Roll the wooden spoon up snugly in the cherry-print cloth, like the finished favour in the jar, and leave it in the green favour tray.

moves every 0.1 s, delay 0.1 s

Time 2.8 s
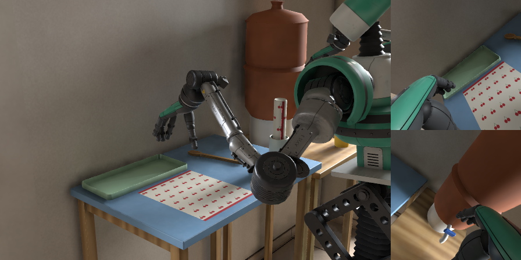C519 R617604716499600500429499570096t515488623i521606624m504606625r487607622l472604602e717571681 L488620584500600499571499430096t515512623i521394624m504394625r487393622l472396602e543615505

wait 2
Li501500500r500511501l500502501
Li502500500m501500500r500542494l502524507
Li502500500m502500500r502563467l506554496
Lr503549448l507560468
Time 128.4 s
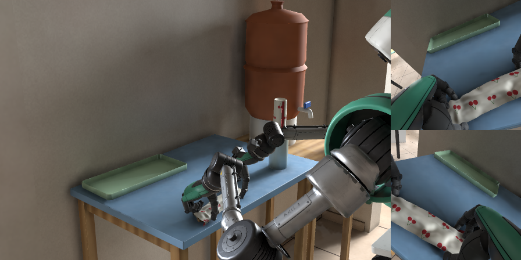C519 R526664594488597481415500553028t515516624i515575625m506544574r490540566l478539560e638618598 L505665560512597519585500447028t515484624i515426625m506457574r490460566l478461560e524629452

R498500501t500504500i500495500 Lt500496500i500505500
R498500501t500504500i500495500 Lt500496500i500505500
R498500501t500504500i500495500 Lt500496500i500505500
Rt500504500i500495500 Lt500495500i500505500
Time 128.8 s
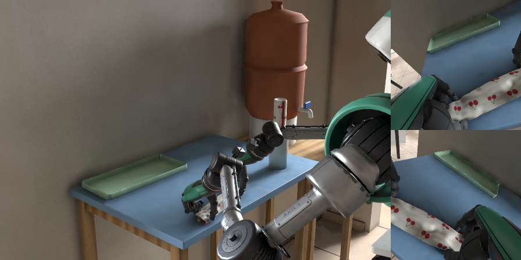C519 R525664595488597481415500553020t515521624i515569626m506544574r490540566l478539560e637618598 L505665560512597519585500447023t515481625i515431626m506457574r490460566l478461560e524629452

R499500501t500504500i500495500 Lt500494500i500507500
R499500501t500504500i500494500
R499500501t499504500i500494500 Lt501493499i501508498r500500499l500500499
Rt499504500i500494500 Lt501488498i502513497m500500497r500500497l500500497
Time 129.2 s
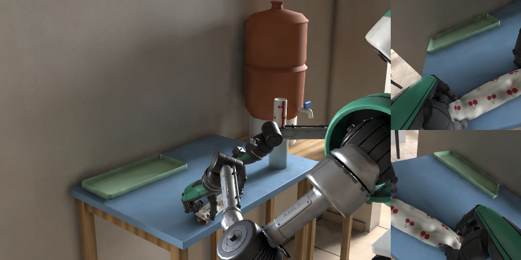C519 R525664595488597481415500553013t515526624i515563626m506544574r490540566l478539560e637618598 L505665560512597519585500447022t514481625i514431627m506457574r490460566l478461560e524629452

R500500500t500505500i501493500 Ll501500497
Rt500505500i501493500 Lm500500497r500500497
Rt500505500i501492499 Lm500500497r500500497l501499498
Rt500505500i501491499 Lm500500497l500500498
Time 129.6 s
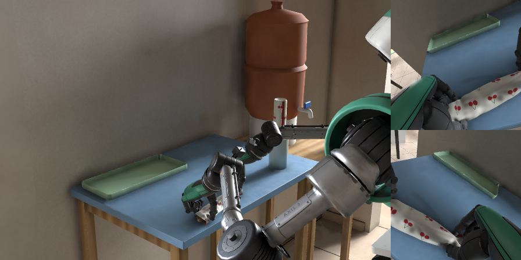C519 R525664595488597481415500553007t515529625i516558627m506544574r490540566l478539560e637618598 L505665560512597519585500447022t514481625i515431626m507457570r490460562l479460556e524629452

Rt500507499i501491498 Lm500500497r500500497l500500498
Rt500506499i501492498 Lm500500497l500500498
Rt501511497i502487496m500500498r500500498l501500498 Lm500500497r500499498l500499498
Rt501512497m500500497r500500497 Lm500499498
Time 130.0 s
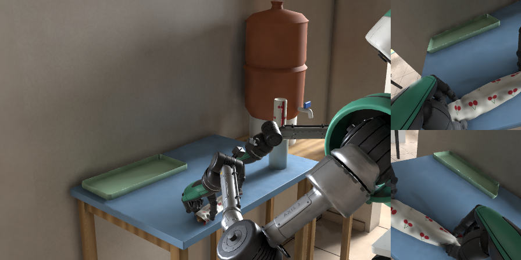C519 R525664595488597481415500553006t515529625i516557627m506544573r490540565l479539559e637618598 L505665560512597519585500447022t514481625i515431626m507457566r490460559l478460554e524629452

R500498500i502487496m500500497r500500497l501500497 L500497500m500499498r500499499l500499499
R500492500m500500497r500500497 L501492500r500499499
R499484501500501500500m500500497r500500497l500500498 L499485501500501500500
R499478501500502500500t502510498i502490497m500500497r500500497l500500498e499491505 L498479502500502500500r500499499
